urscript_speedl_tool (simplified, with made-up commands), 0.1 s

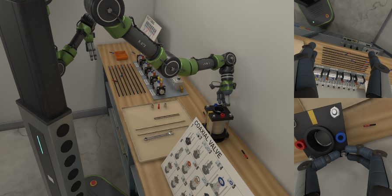R 403 751 1073, 0 100 0, -5 0 100, 12, tips 0 -15 129, 12 13 130, -12 16 131. L -361 644 1492, 0 100 0, -44 0 90, 126, tips 0 75 145, 12 -74 147, -12 -74 147. Base. Camera 1780, 0 55 83, 100 -1 0

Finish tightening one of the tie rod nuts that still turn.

right: speedl(in_tool([0.000, 0.000, -0.030, -0.02, -0.07, 0.09]), a=5)
right: rq_move(229)
right: set_thumb([0.000, 0.002, 0.010])
right: set_index([0.000, 0.000, 0.000])
right: set_middle([0.000, 0.000, 0.000])
left: speedl(in_tool([0.000, 0.000, 0.000, 0.00, 0.00, 0.00]), a=5)
left: rq_move(0)
left: set_thumb([0.000, 0.000, 0.000])
left: set_index([0.000, 0.000, 0.000])
left: set_middle([0.000, 0.000, 0.000])
set_base([0.000, 0.000, 0.00])
